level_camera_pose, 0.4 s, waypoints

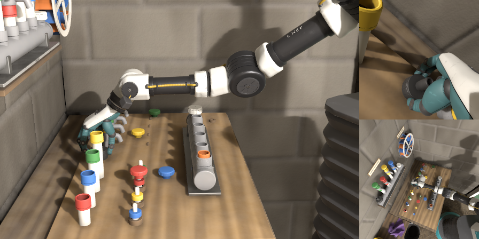R -235 517 1207, 0 100 0, -99 0 -10, 44, tips 15 17 124, 24 76 126, 6 76 125, -10 40 63, -21 39 57. Base. Camera 552, 0 33 94, 100 0 0
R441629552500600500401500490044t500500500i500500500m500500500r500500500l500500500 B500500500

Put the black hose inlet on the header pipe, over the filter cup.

R443627551500600500401500487030t501518496i499489498m499490497r500500496l500501497
